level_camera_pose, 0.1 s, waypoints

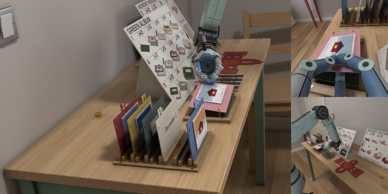R 154 439 1227, -9 35 -93, -76 59 29, 1, tips 0 -8 145, 7 -1 145, -8 6 147. Base. Camera 503, -4 35 93, 99 11 0
R539610557491535407424559529001t500500500i500500500m500500500 B500500500

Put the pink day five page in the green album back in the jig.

R539610557489535407426559531017t500518489i475491481m526483479
